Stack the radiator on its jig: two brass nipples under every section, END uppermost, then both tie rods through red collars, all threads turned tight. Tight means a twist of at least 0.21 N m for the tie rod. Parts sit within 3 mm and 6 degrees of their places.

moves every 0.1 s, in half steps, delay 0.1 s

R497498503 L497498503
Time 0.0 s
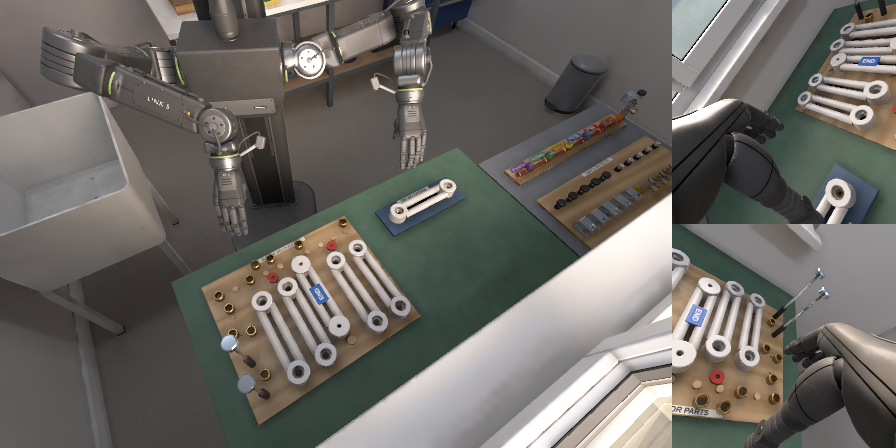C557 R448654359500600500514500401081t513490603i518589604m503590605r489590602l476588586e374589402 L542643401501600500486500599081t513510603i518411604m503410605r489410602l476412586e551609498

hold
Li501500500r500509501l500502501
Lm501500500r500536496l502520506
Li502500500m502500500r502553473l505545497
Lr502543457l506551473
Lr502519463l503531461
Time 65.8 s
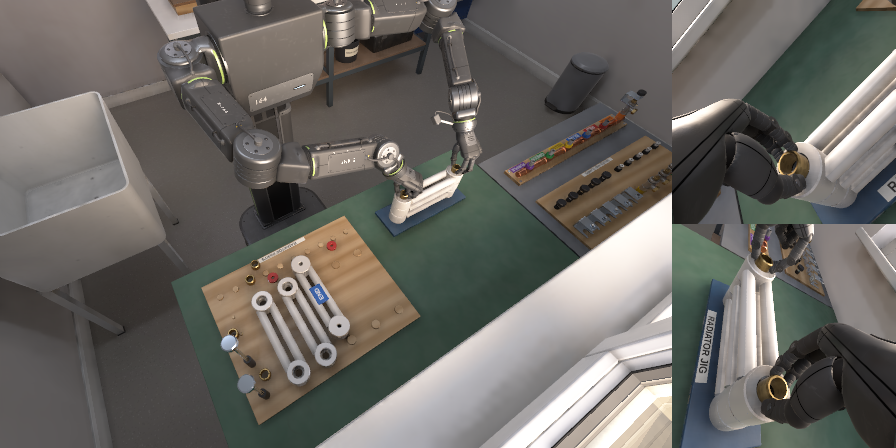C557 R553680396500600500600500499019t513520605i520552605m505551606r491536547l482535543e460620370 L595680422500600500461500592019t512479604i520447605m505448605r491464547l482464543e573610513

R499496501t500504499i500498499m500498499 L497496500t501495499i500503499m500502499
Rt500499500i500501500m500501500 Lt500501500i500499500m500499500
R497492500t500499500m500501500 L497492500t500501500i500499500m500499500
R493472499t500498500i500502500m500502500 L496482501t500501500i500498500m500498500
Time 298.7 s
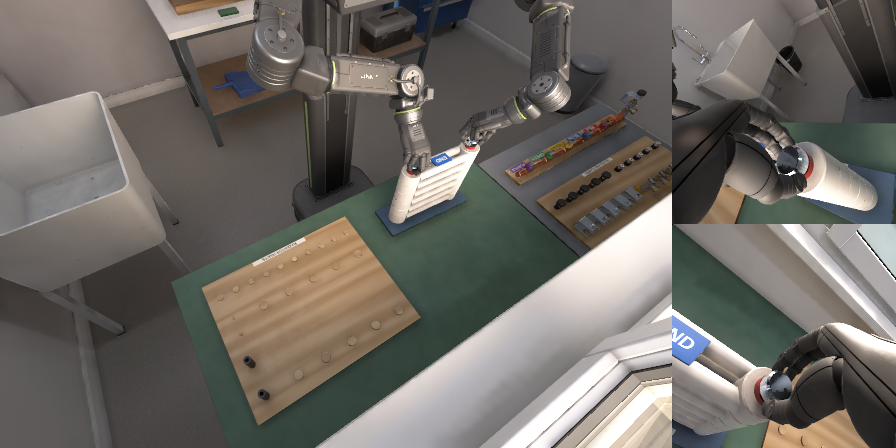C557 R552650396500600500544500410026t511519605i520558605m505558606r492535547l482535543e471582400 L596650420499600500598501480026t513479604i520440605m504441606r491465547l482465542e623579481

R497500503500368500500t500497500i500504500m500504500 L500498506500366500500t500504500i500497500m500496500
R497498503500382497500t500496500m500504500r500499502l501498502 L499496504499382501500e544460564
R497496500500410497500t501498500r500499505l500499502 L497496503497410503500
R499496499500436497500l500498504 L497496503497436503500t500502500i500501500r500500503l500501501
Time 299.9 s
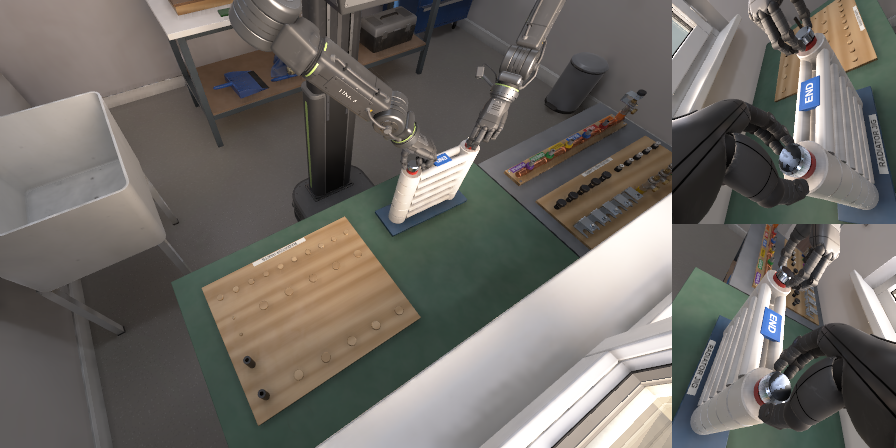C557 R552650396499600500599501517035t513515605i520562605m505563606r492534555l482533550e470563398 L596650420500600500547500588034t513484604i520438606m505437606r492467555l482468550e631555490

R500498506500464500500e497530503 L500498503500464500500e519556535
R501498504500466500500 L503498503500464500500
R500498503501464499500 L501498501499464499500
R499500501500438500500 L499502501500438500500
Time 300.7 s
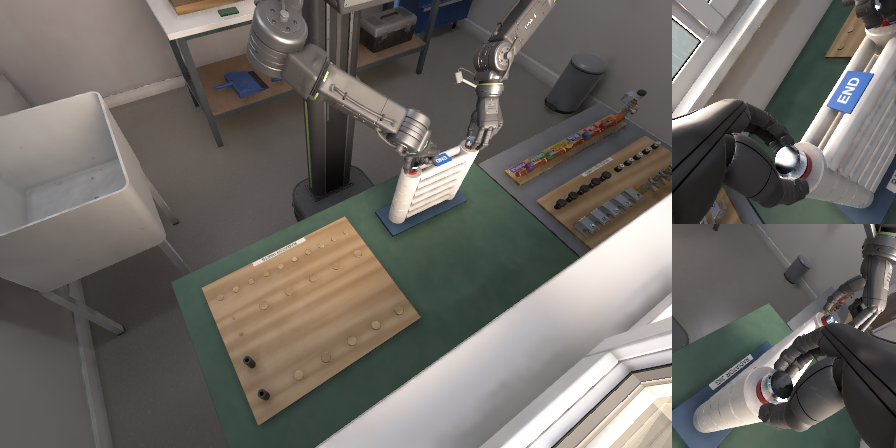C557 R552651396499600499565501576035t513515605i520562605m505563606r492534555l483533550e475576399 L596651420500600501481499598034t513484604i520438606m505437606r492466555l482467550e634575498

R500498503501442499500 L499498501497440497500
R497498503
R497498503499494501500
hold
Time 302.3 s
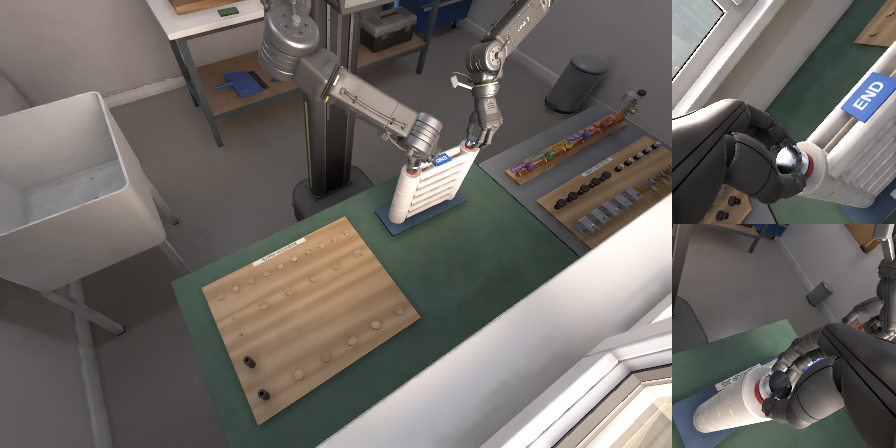C557 R552651396498600499564502577023t513521604i520557605m506556605r492534553l482533548e476576399 L596651420500600502479499598022t513478604i521442606m504443605r492467553l483467548e634575497

R497496503503566497500m499491497r500500498l501500498 L497496503496566501500r500500498l500500498
R497496503501540499500 L497496503499540501500
R499496504499530499500t503520494r500500498l500500498 L497496503499530501500r500500498l500500498e490456470
R499498504499526499500e506474497 L499496504500526500500
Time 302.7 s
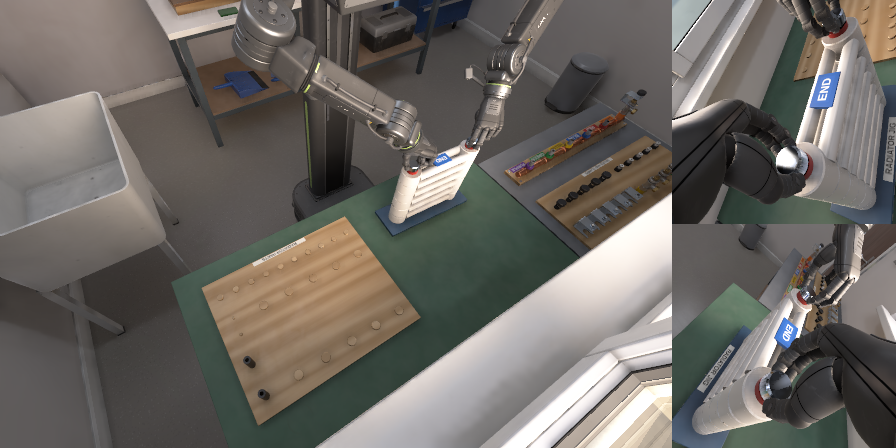C557 R552651396499600501592501539023t512521604i521557605m505556605r492534550l483533546e468571398 L596651420501600500527500596023t512478604i520443606m505443605r492467551l482467546e635567497

R499496504500526500500 L496496504500526500500r500499498l500499498
R499498504500526500500r499501498l500501499 L497496506500526500500e474442455
R499498504500526500500 L496496507501526501500e469442454
R499498504500526500500 L497496503500524500500e472460459
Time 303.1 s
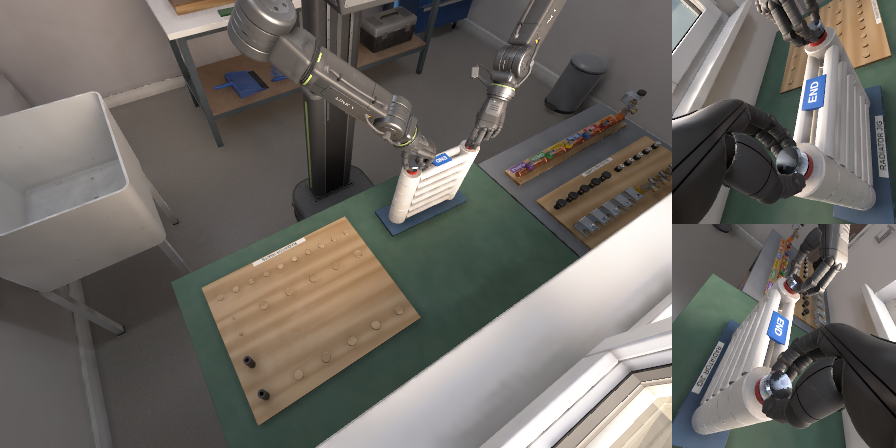C557 R552651396499600500597501523023t512521604i520557605m505556605r492534549l482533544e468566398 L596651420500600500542499591023t512478604i520443606m505443605r492466549l482467544e633558492

R499496504500526500500 L497496500499524499500t503483495r500499499l500499499
R500498503499528501500r500501499l500501499e541448501 L499496501497526497500
R500498506499530501500 L499496504499530499500
R500498508500532500500 L500496506500534500500
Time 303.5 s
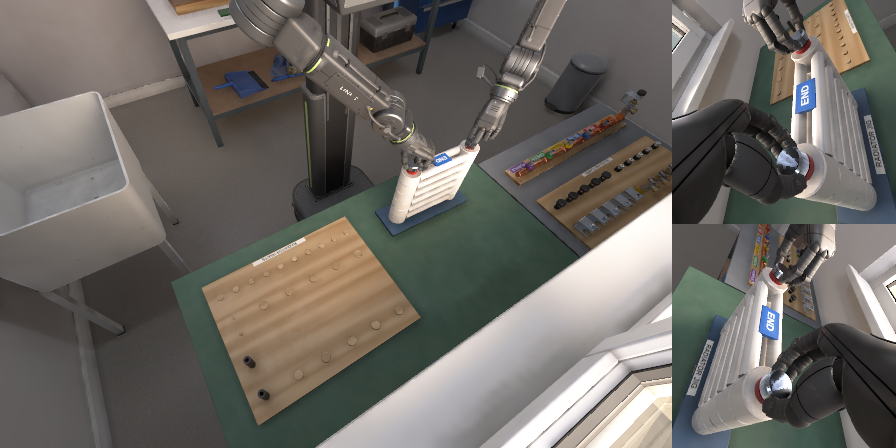C557 R552651396499600500600501508023t512521604i520557605m505556605r491535547l482534543e473558398 L595651420501600501555499584023t513479604i520444606m505444605r492465548l482466543e632557490

R499498507501536499500 L500496506500536500500t501481494r499499499l500499500e513576532
R499498504501538499500 L499496504500538500500
R497496503500540500500t506520494r500501500 L500496506499538501500
R500496503500540500500 L500496506499538501500
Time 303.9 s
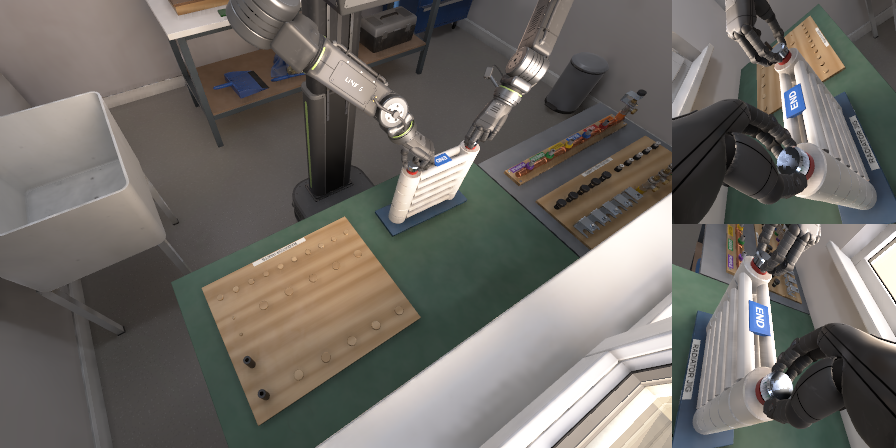C557 R552651396499600501599501489023t511521604i520556605m505556605r492535547l482535543e469562398 L596651420501600501571499571023t514479604i520443606m505444605r491464547l482465543e635569496

R499498504499542499500 L500496506499540501500
R499498504499568501500 L500496506499566499500
R499498504499600501500e506568508 L501496504499598499500e464534445
R500498503500626500500 L500496503499624499500
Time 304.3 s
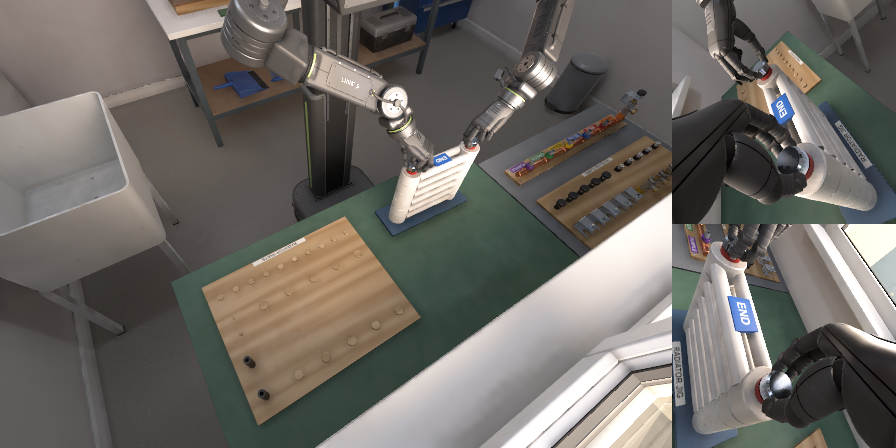C557 R552651396499600501593501464023t512521604i520556605m505556605r492536547l482535543e464571399 L596651420500600500587500550022t513478604i521443606m505444606r491464547l481465543e633575496

R500496503499632499500e557560507 L499496504500632500500e430516402
R500496503497600497500 L500496506500598500500
R501496504497556500500 L501496504500556500500
L501496504500520500500
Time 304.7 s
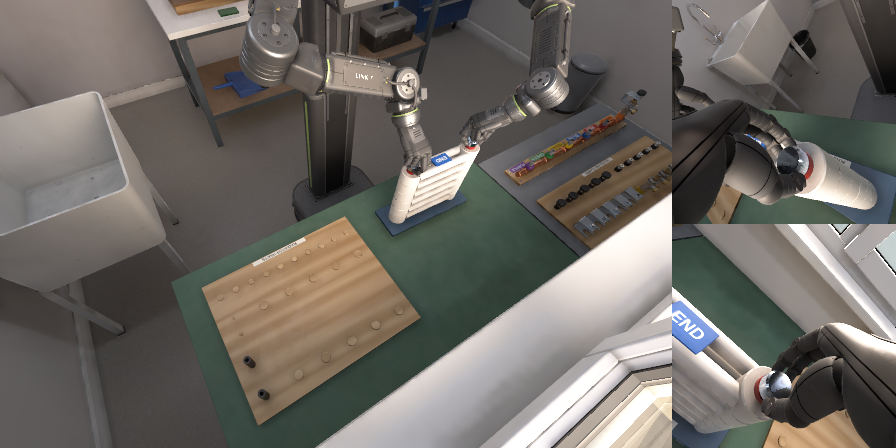C557 R552651396500600502549501413023t513521604i520557605m505556605r492536547l482535543e470581400 L595651420500600500599500483023t513478604i520443606m505443606r491464547l481465543e624579482

hold
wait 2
R501498504500500500500
hold
hold
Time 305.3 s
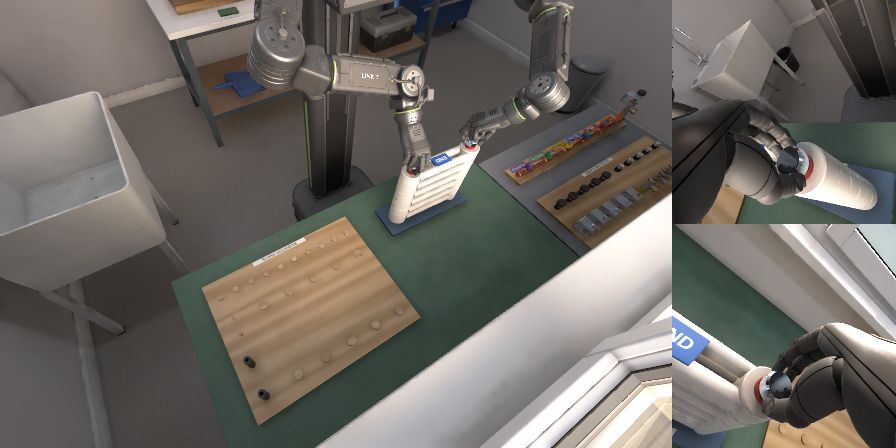C557 R552651396500600501540500409023t513521604i520556605m505556605r492536547l482535543e472582400 L595651420500600500597500475023t513478604i520443606m505443606r491464547l481465543e623579480

hold
Rt502514497i499494499m500494498 Lt501488497i499508498m500507498
R500498503500492500500t501503500i500499500m500499500 L501496504500490500500t500497500i500502500m500502500
R500498503501454501500t500499500i500501500m500501500 L501496504500452500500t500501500i500499500m500499500
R499498504500410503500t500499500i500502500m500502500e452464495 L503498506500410500500t500501500i500499500m500499500e549490564
R499500504500378503500t500499500i500502500m500502500 L503498506500378500500t500502499i499498499m500498499
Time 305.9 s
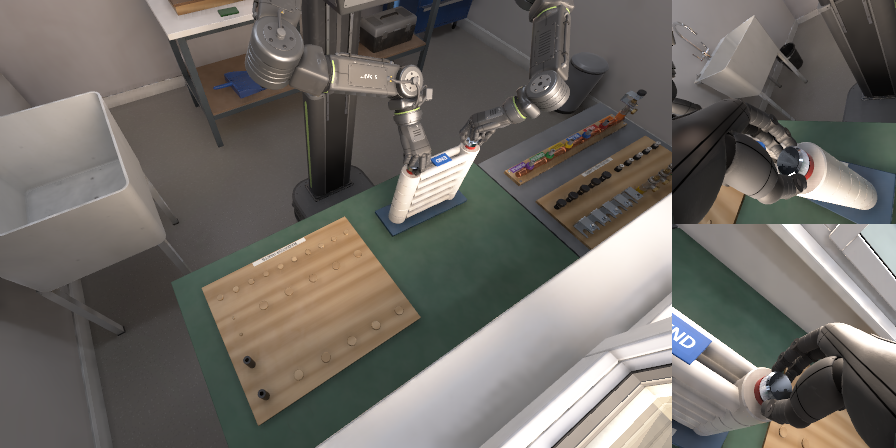C557 R552650396501600501547500412025t512519605i520557605m505557606r492536547l482535543e470581400 L595650420500600500598500482025t513480605i521442606m505442606r491464547l481465543e624579482

R497498506500368500500t500498500i500503500m500502500e470428491 L501498504499368501500t500502500i499498500m500498500
R499496501500392497500t500496500i500504500m500504500r500500501l500500501 L499496504497390503500t500504500i499496499m500496499r500500501l500500501
R499494499501422496500t500497499m501504499r500497503l500500503 L497496503497420503500r501503503l501502504
R499496499500444497500r500498505l500499503 L497496503497444503500m500499499r500502505l500501503e512464514
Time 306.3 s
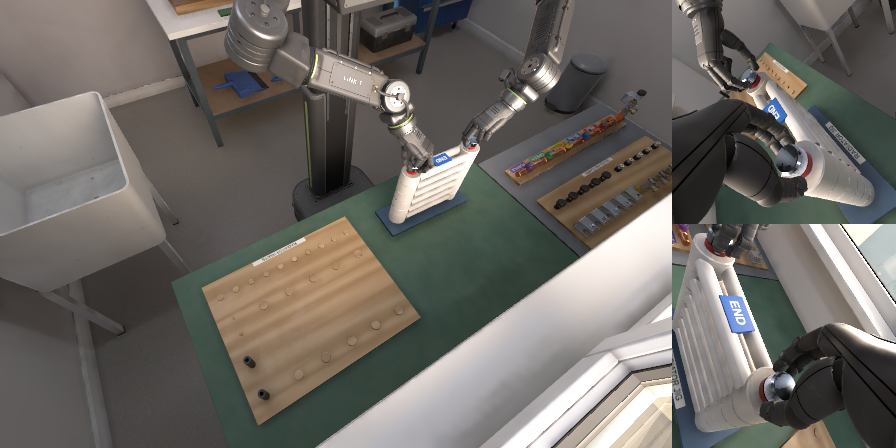C557 R552651397498600500593502463031t512517605i520561605m505561606r492536547l482535543e465571399 L596651421502600501587498550031t513482604i520438606m505438606r491464547l481464543e633575495

R497498500501454499500t500501500m500501500r500499503l501498504 L499498501499454501500i500500501r500501503l501502504
R497498500500456500500t500501500r500500502l500499503e557430496 L499498501499456501500i500501500r500500502l500500503e501476496
R499498499500458500500m500499500r500500502e551444499 L497498503500456500500r500500502l500500501e494444480
R500498497497456500500l500500501 L499498504500454500500l500500501e485430466
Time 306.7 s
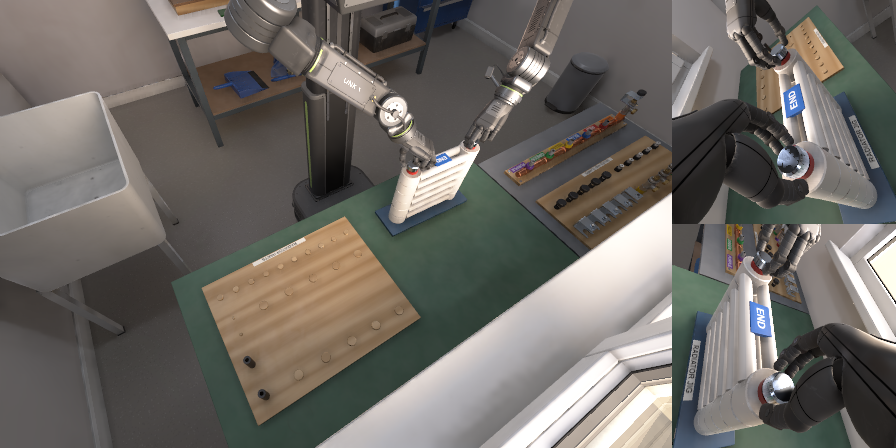C557 R552651397499600501600501494034t512516604i520562605m505563605r492534551l482533547e470561398 L596650420501600500567499574035t513484604i520437606m505437605r491466552l482467547e635568496

R500496500499452499500r500500502l501500501 L497498506501452501500r500500502l500500501
R497496503500448500500r500500502 L492498506503448503500r500500502
R494498503501444499500l500500501 L490498504501446501500
R497498506501442499500r500500502e501554504 L497498503500442500500r500500502l501500501
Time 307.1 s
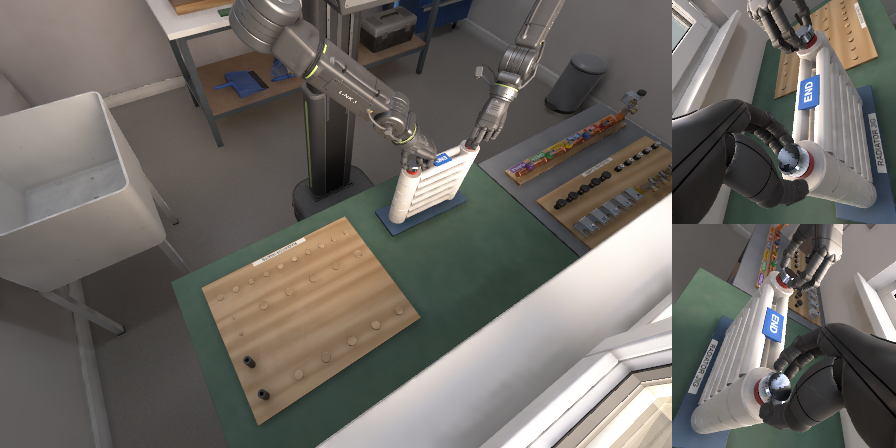C557 R552651396499600500598501521034t513516604i520562605m505563605r492534554l482533549e469565398 L596651421501600501545499589034t513484604i520437605m505437605r492466554l481466549e634560493

R500498506500426500500r500500501 L503500503499426499500r500500501
R501498504500400500500 L504500501499400499500e496574513
R500500503500376500500l501499501 L503500500499376499500l500501501
R499498501501364499500e610528509 L500498497499364499500e467562457
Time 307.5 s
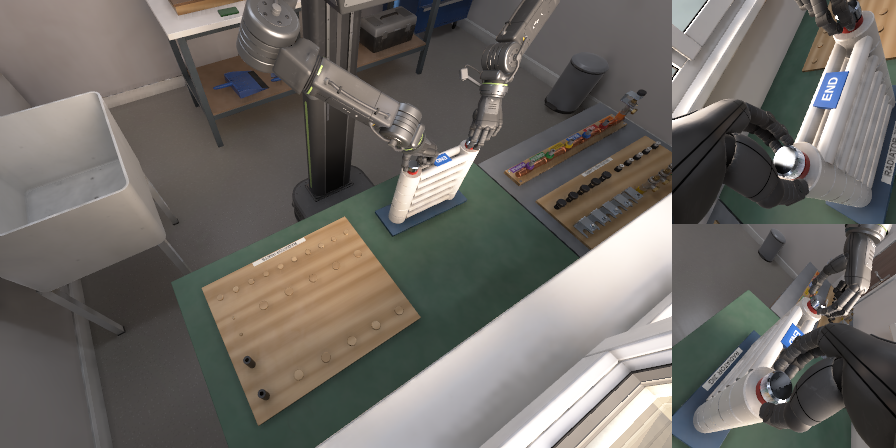C557 R552650396498600499581502559034t513516604i520562605m505563605r492534555l482533549e471573399 L595651421500600502504498600034t513484604i520437605m505437605r492466555l482466550e635573499

R499498501501390499500 L499496499497388497500
R500496503501432499500 L499496501497432497500
hold
R497498506499492501500
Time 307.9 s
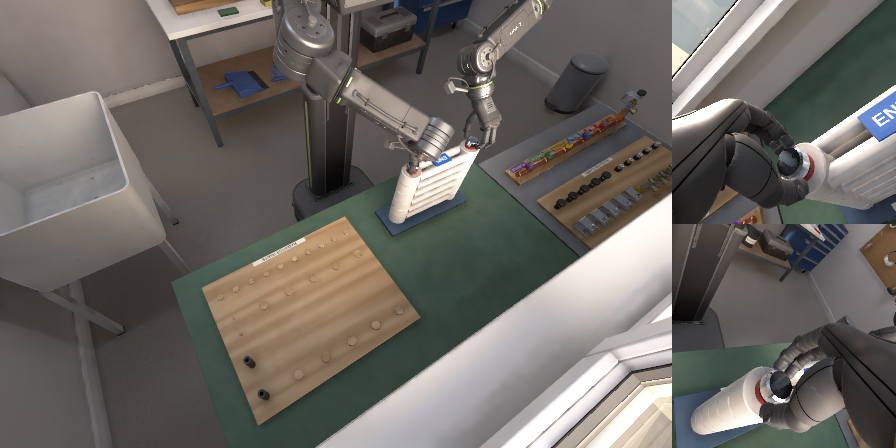C557 R552651396500600500529500596034t513516604i520562605m505563605r492534555l482533550e486577400 L596650420500600500442500582034t513484604i520437605m505437605r492467555l482467550e631581494

hold
R497498503 L497500503
hold
hold
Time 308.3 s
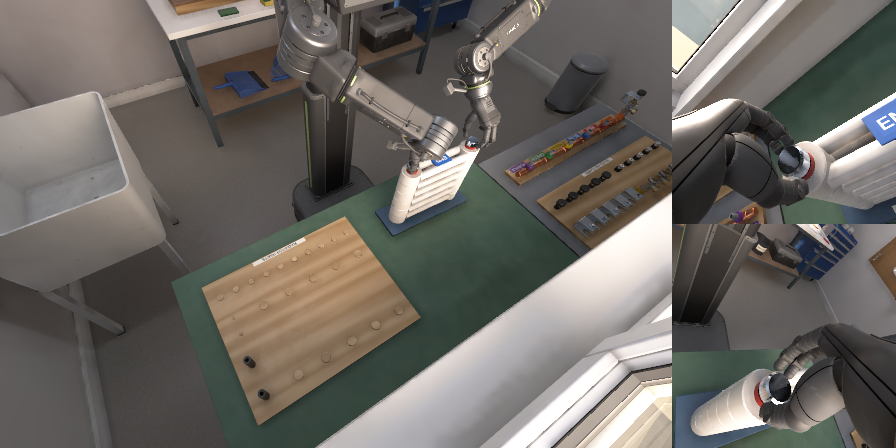C557 R552650397500600500525500597034t513516604i520562605m505563605r492534555l482533550e487577400 L596650421500600500439500580034t513484604i520437605m505437605r492467555l482467550e631582493

R499500501e503518503
Rt500503500i500496500m500496500e499522504 Lt500497500i500503500m500504500
Rt500504500i500495500m500495500 Lt500496500i500504500m500505500
R497498503500502500500t500504500i500495500m500495500 L497500500501502501500t500496500i500504500
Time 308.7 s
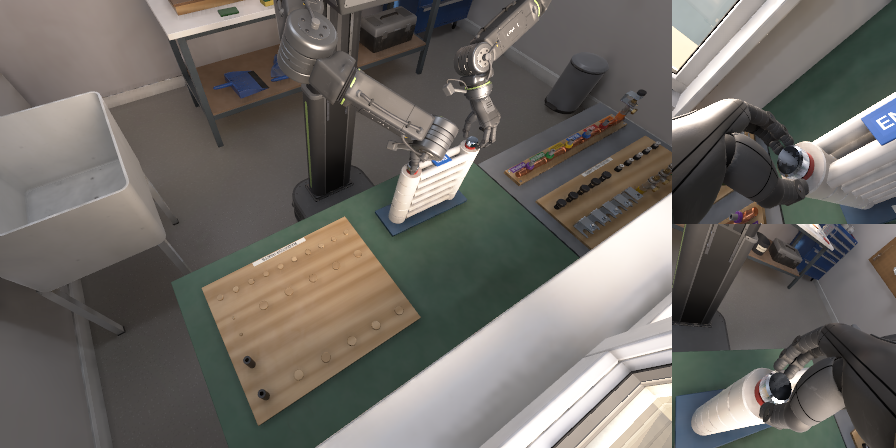C557 R552650397500600500525500597032t513517604i520562605m505562605r492534555l482533550e486579400 L596650421500600500439500580033t513483604i520438605m505438605r492467555l482467550e630582493

R497498503500504500500t500504500i500495500m500495500 L497500500501504501500t500496500i500504500m500505500
Rt500499500i500495500m500500501 Lt500497500i500499500m500505500
R499498501500504500500t501504499i499498499m500498499 L497498503500504500500t500499500i500501500m500501500
R499498501500516500500t501512497i499496498m500495497r500500498l500500498 L497498503500516500500t501491498i499504499m500503498r500500499l500500498
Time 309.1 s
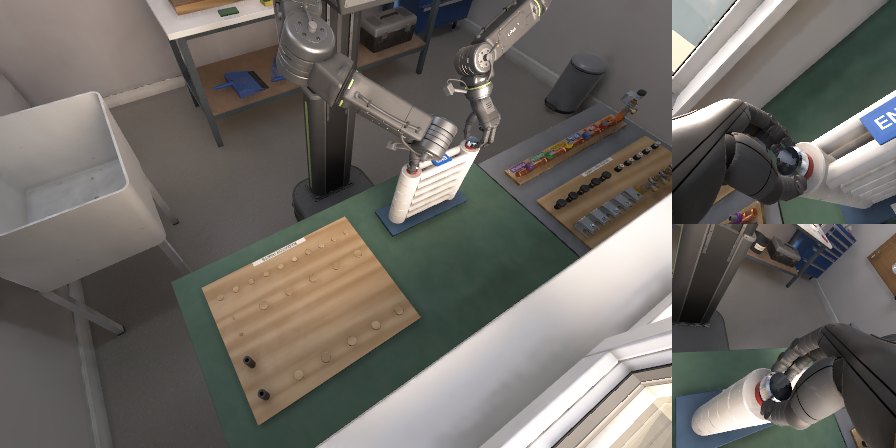C557 R552650397499600500527500596026t512518605i521557606m505558606r492534555l482533550e485580400 L596651420500600501441499581026t513480604i520441605m505442606r492467555l482467550e631581493

R497500500499556501500t502520495i498493498m500492497 L497500503500556500500t501487497i499507499m500506498r500500497l501500498
R497500500497598500500i499491498m500492497r500500497l501500498 L497498503499598501500m500507498e529462542
R497498503499626499500t502518495m499491497l501500498 L497498503499626501500t501487497i499507499m500507498l501499498
R497498503500628497500i498490497r500500498 L497498503499626501500m500508497r500500498e519426512
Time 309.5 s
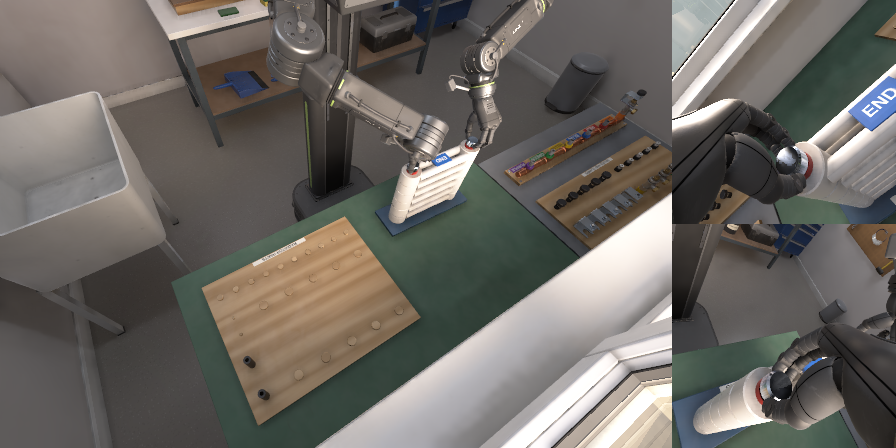C557 R552651396498600499551502586023t512521604i520557605m506557605r492534553l482533548e479579400 L596651420500600502464499593024t513478604i520441605m505442605r492467553l482467549e633579497

R497498503501604496500r500500498l500500498 L497496503496602501500t501486496i499509498m500510497r500500498l500500498
R499498501503576497500r500500498l500500498 L499496501496574501500t502484495i499510497m500511496r500500498l500500498
R499498501501556499500e487466496 L497496503499556501500t502483495i499510497r500500498
R499498501500548500500r500500498l500500498 L497496503499548501500r500500498l500500498
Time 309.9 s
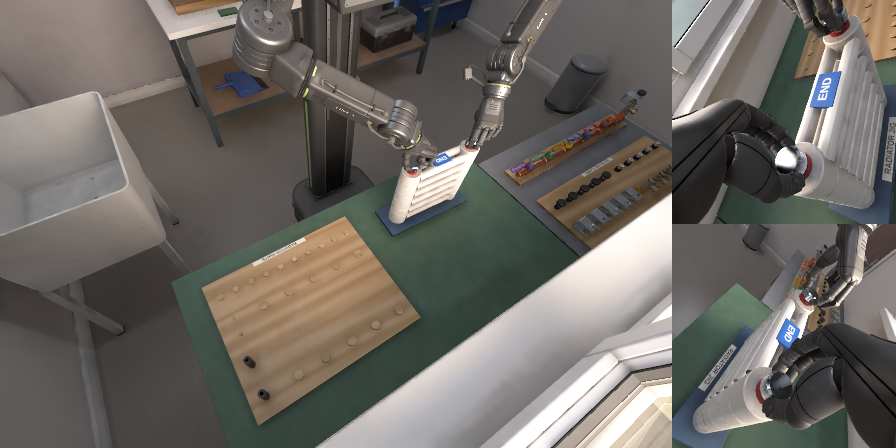C557 R552651396499600500592501538023t512521604i520556605m505556605r492533551l483533546e466575399 L596651421501600501527499596023t512477604i520442605m505442605r492467551l482467546e635568498

R499498501499546499500e504472496 L500496500500544500500r500500498e477446455
R497498503499550499500e517450494 L500496500499546499500r500499498l500499498
R496498504500556500500r500501499l500501499 L497496500499554499500
R497498506501562501500 L499496501499564499500
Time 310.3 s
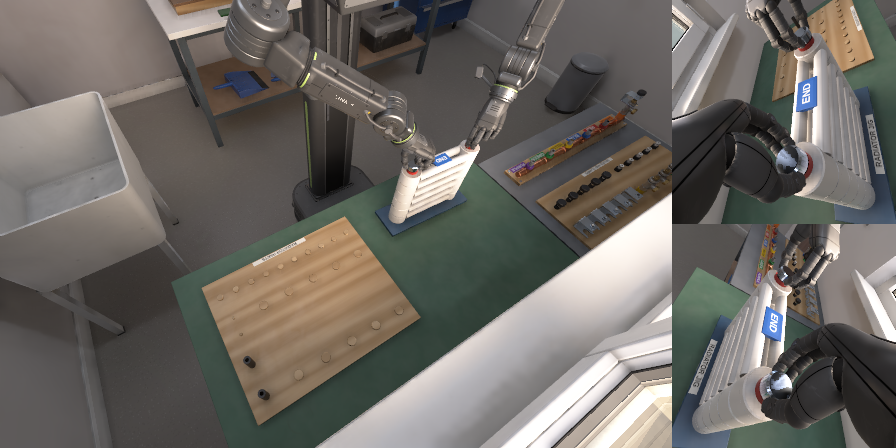C557 R552651396499600500599501511023t513521604i520557605m505556605r492533549l482533544e466568398 L596651420501600501552499585023t513478604i520442605m506443605r492466549l482466544e633559492

R499498504500566500500 L500496503499568501500
R497498503500578500500 L497496503499578501500
R496498501499600499500r499501499l500501499e492570511 L496496504499600501500r500499499l500499499
R497498500499622499500 L497498503500620500500
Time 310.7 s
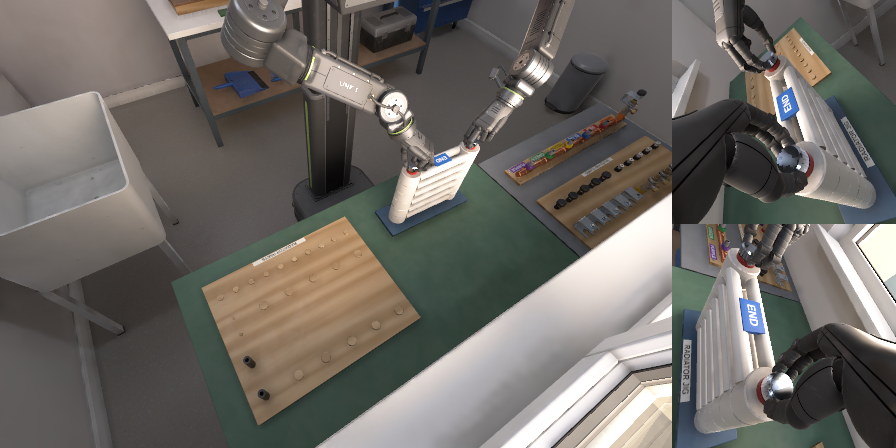C557 R552651397499600501596502474023t511521604i519557605m504557605r492534548l482534544e463571399 L596651420501600501581499559023t515478604i520442605m506443605r492466548l482466543e634573496

R499498501497636500500 L499496504499634501500
R499496501496624499500e560558507 L499496504499622501500t499483494r499499500e433516411
R499496501497584500500r500501499 L499496504499582501500
hold
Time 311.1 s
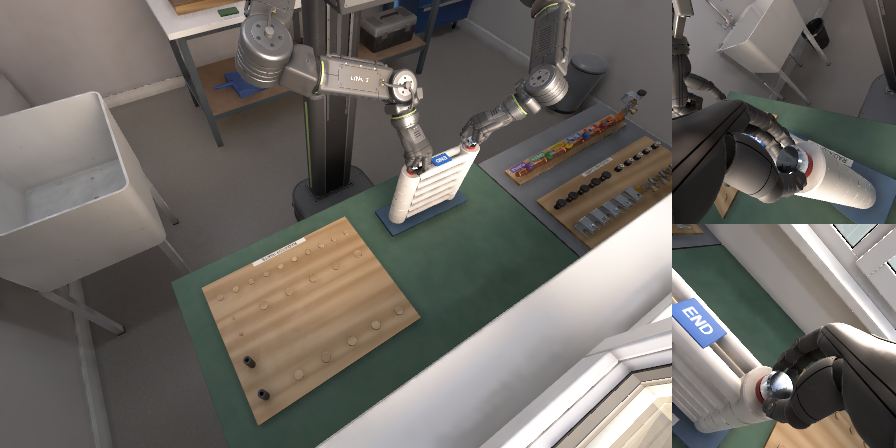C557 R552651397500600502555502417023t512521604i520557605m504557605r491535548l482535543e468582401 L596651420500600500600499492023t513478604i520442605m505443605r492465547l482465542e626580484

hold
hold
L499496504
hold
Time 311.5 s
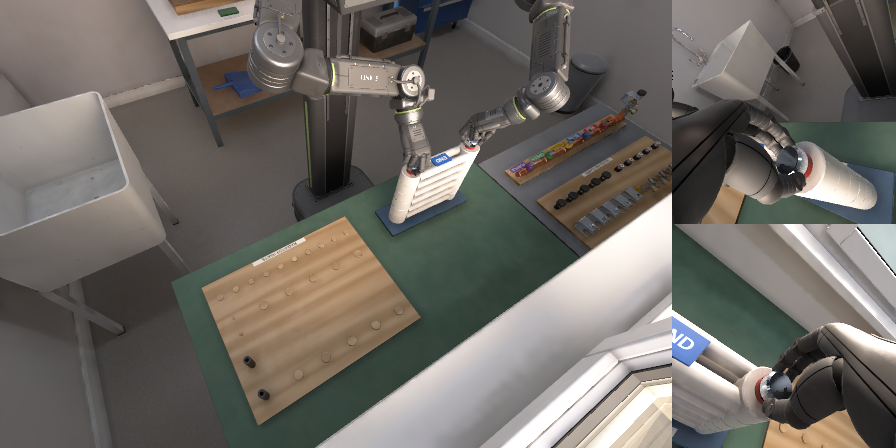C557 R552651396500600501540501408023t512521604i520557605m505556605r491536547l482535543e471584401 L596651420500600500597500475023t513478604i520442605m506443605r491464547l481465542e623579480

hold
R497498503t501511498i500494499m500495499 Lt500490497i500506499m500506498
R497498503500490500500t500502500i500499500m500499500 L499496504500490500500t500498500i500501500m500501500
R497498503500452500500t500499500i500501500m500501500 L499496504500452500500t500501500i500499500m500499500
R499500504500410500500t500499500i499502500m500501500e452462495 L499498504500408500500t500501500i499498500m500499500e549486559
R499500504500378500500t499498500m500502500 L500498506500378500500t500501500i500498500m500498500
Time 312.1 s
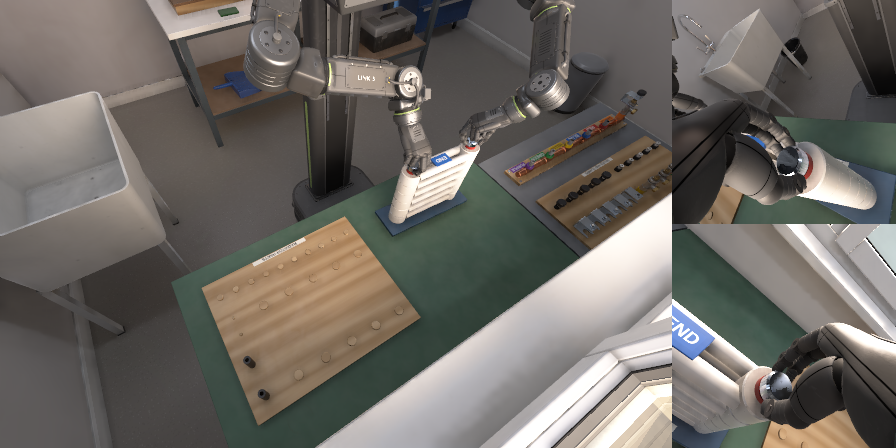C557 R552651396499600501553501415026t513519605i520558605m504558605r491536547l482535543e469584401 L595651420501600500599499489026t512480604i520440605m506441606r491464547l481465542e624579482

R499500504501368499500t500498500i500502500m500503500 L500498506500368500500t501502500i500497500m500498500
R499496501500384497500t500497500i500503500m500503500e493426487 L500496503499384501500t501503500m500497500e536458552
R500494500501408496500m500502499 L499496501497406503500i500499500
R499494499500424497500 L497496503497424503500t500502500i500501500r500500501l500500501
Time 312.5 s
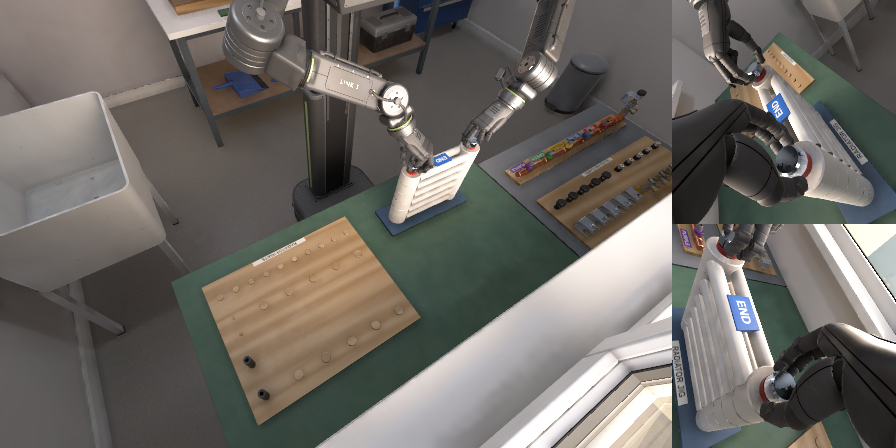C557 R552651397498600501595502470032t512517604i520561605m504561605r491536547l482535543e463574399 L596651420502600501582498557032t513482604i520437605m506438606r491464547l481465542e633573494

R497496497500434497500r500499502l500499502e542438491 L496498501497434503500i500501500l500501503e494424477
R499496496499442499500r500499505l500499504 L496498501499440501500r500502505l501503503e479412458
R500496497499450499500m501500501r500499504 L496496504500450503500i500499500r500501503l500501503
R500496503501454499500 L493496507501456504500l501502503e493476487
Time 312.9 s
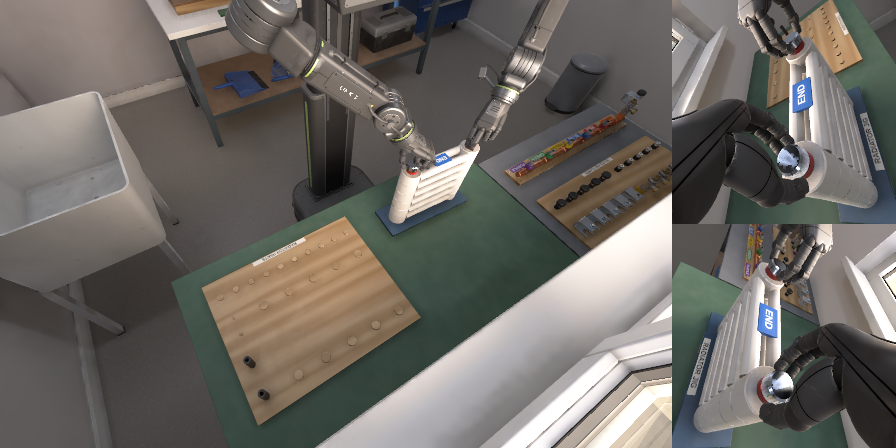C557 R552651396499600500600501508034t512516604i519562605m504562605r492535550l482534545e468563398 L596651420502600500555499584033t513483604i520438605m506437606r491466550l482467545e633561492

R499498504501456499500r500498503l501499503 L493498507501458504500r500500502e513530521
R500498506501456499500e496534504 L494500506500458500500l501501502e520556536
R500500506500456500500r500499502 L500500503499456499500
R501498504500450500500r500500501l500500501 L501498501499450499500r500500502l500500501
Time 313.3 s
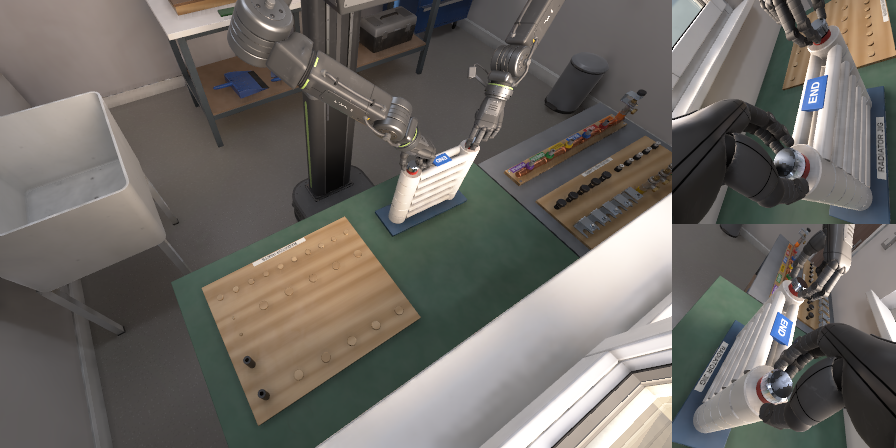C557 R551651396499600500594501533034t512516604i519562605m505562606r492533554l482533549e467569398 L595651421500600501532499595033t513483604i520437605m506437606r491466553l482468548e634562494

R500498503500422500500r500501501l500500501 L501500501500422500500l500500501
R499498501500392500500 L500500500501392499500r500500502e490570499
R499498501501370499500r500501501 L500498500501370499500
R500498503501374499500 L500498500499372499500l500499501
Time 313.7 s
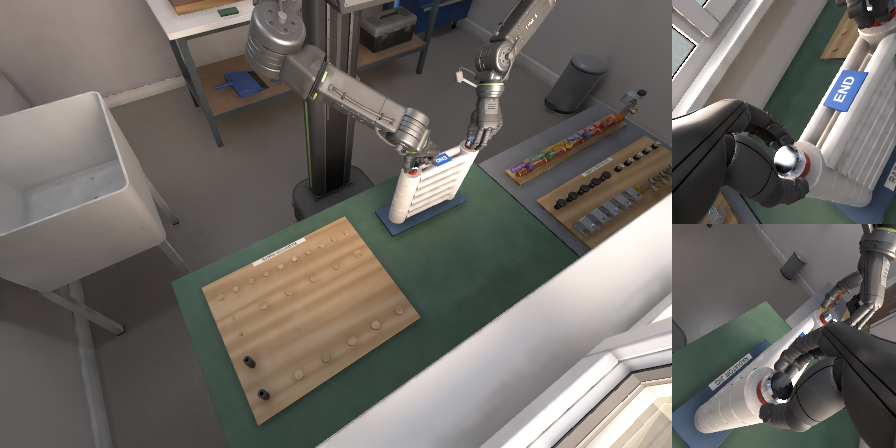C557 R552651396498600499568501573034t512516604i519562605m505562606r492533555l482533550e472575399 L596651421500600502485498599033t513483604i520437605m506437606r491466555l482468549e635573498

R500498503501410499500 L499498501497410497500
Le483514472
Re520496502
Ll501500500
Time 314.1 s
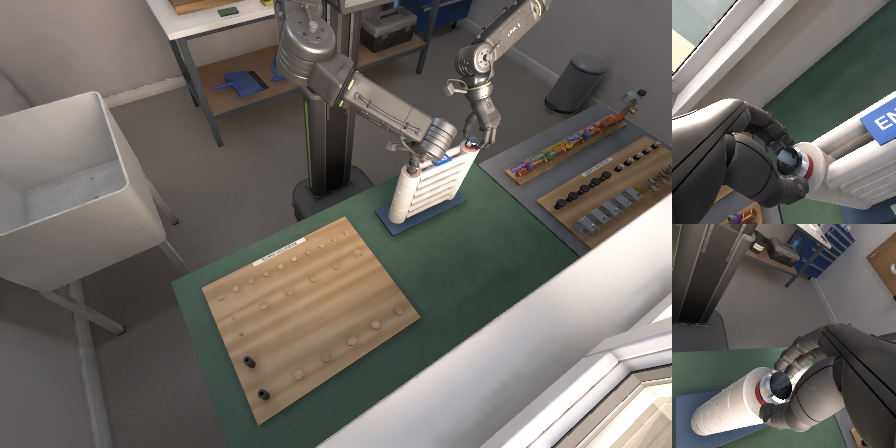C557 R552651396500600500526500597034t512516604i519562605m505562606r492534555l482533550e485580400 L596651420500600500440500580033t513483604i520437605m506437606r491466555l482467550e631581493

L497498503
L499498501500500500500
hold
Le499512504
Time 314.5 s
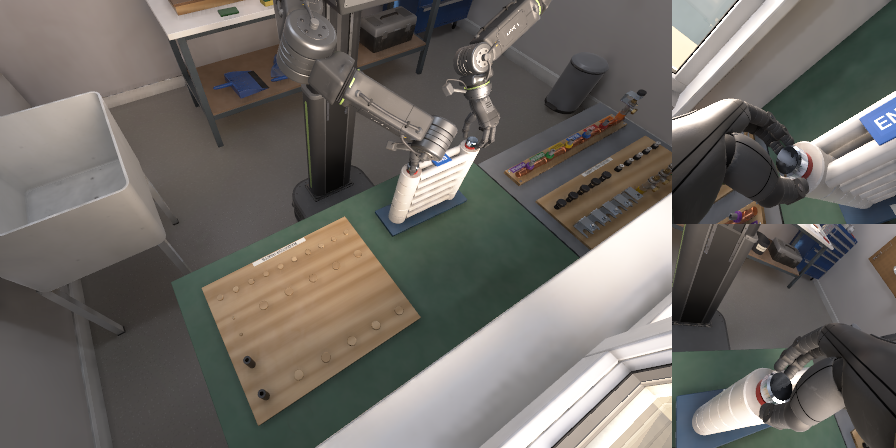C557 R552651396500600500525500597034t512516604i519562605m505562606r492534555l482533550e486579400 L595650421500600500439500580033t513483604i520437605m506437606r491466555l482467550e630580492

Le499522510
Rt500501500i500499500m500498500 Li500501500m500502499e496538516
Rt500505500i500495500m500494500 Lt499496500i500505500m500506499
R500498503500502500500 L500500503500502500500m500505500
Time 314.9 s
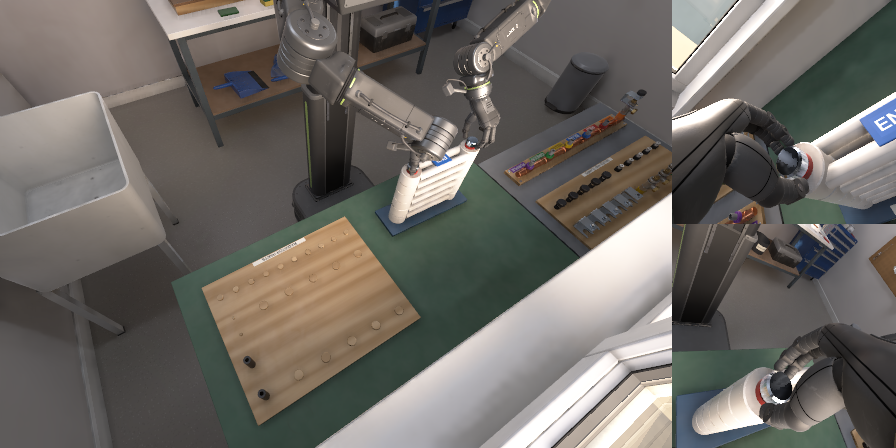C557 R552651396499600500525500597032t512516604i519562605m505561606r492534555l482533550e486579400 L595650420500600500439500580032t513483604i520438605m506439605r491466555l482467550e630583493

Rt500505500i500495500m500494500 Lt500496500i500505500m500505500
R499498501500504500500t500499500i500495500m500499499 L500500503500504500500t500496500i499500500m500499500
Rt500505499i500497499m500497498 Li499502499m500502499
R499498501499506499500t501513497i499494498m500493497r500500498l500501498 L500498503500506500500t501490498i499506499m499506498r500500498l500500498
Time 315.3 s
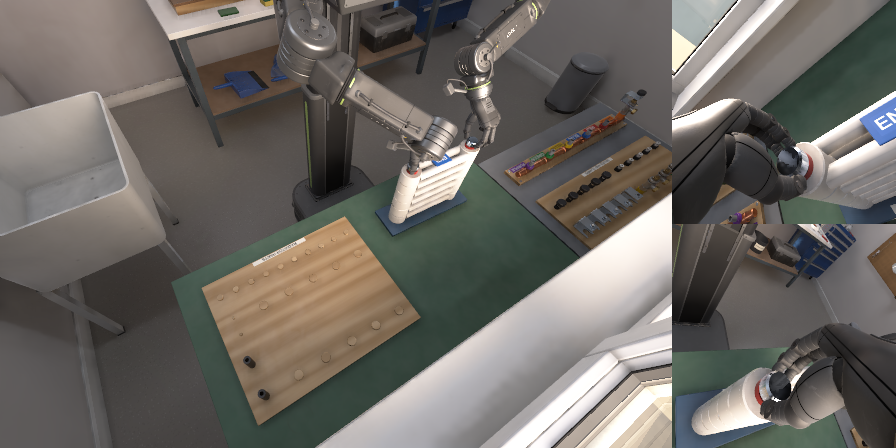C557 R552650397499600500527500596026t513518605i520557606m505558606r492534555l482533550e486579400 L596650420500600501441499580026t513480604i520441606m506441605r491466555l482467550e630585495

R499498501499536499500t502520494i499491497m499490496l501500498 L499498501500536500500t501484495i499511498m499510497
R499498501500578500500r500500498l501500498 L499498501499578501500t501483495r500500498l501500498
R499498501500614500500t502519495i499490498m500490497r500500498l501500498e408482492 L497498503499614501500t501481494i499511497m500510497r500500498l501500498
R497498503500630500500i498490497r500500498 L499498504499632501500r500500498
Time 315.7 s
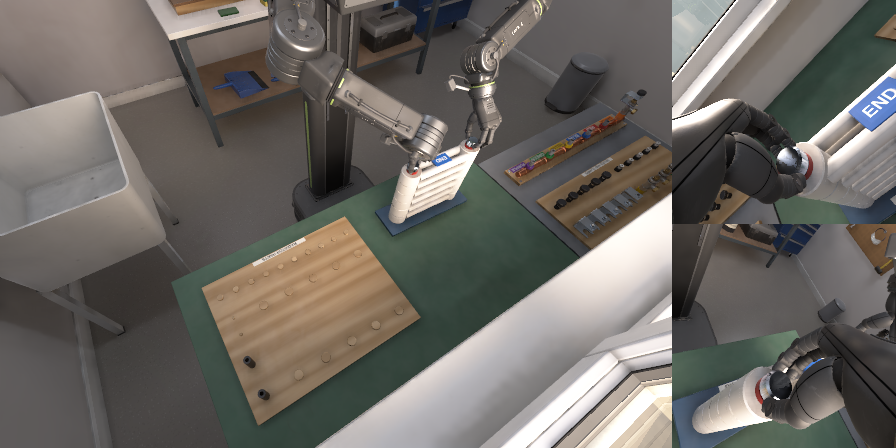C557 R552651396499600499551501586023t513521604i520557605m505556605r492534553l483533548e481578400 L596651420500600501464499593023t513478604i520442605m505443605r491466553l482467548e632583497

R497498503500622497500r500500498l500500498e431454494 L499498504497622503500r500500498l500500498
R497498503500602497500 L499496501497600503500t501483495r500500498l500500498
R497498503500584497500t502519494m499491497r500500498l500500498 L499496501497582503500e497438472
R499498501500574497500e514432494 L501496501497572500500m500511496r500500498l500499498
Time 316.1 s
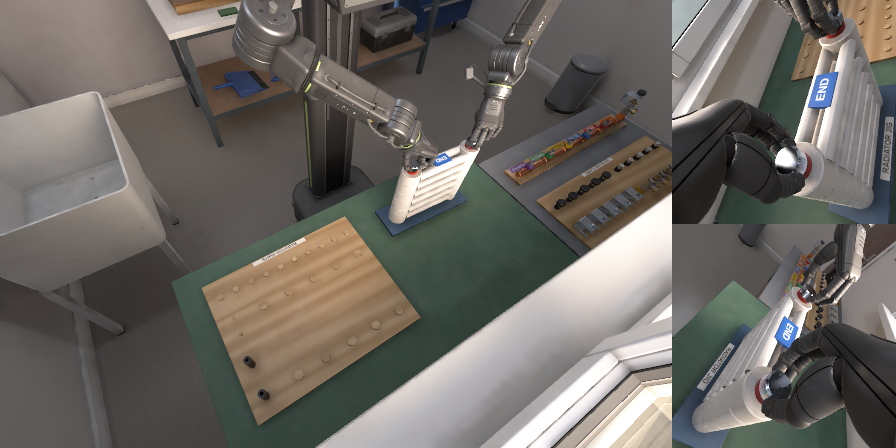C557 R552651396499600499594502534023t513521604i520556605m506556605r492534551l482533546e468571398 L596651421500600502531498595023t512477604i520442605m505442605r492466551l482467546e636573501

R497498503501568499500r500500498l500501498e511452494 L503496500497566500500
R499498507501564499500 L500496500497562500500
R500498506501562499500 L499496501499562501500i498512497r500499498l500499499
R499498504501562499500r500501499l500501499 L499496501499562501500
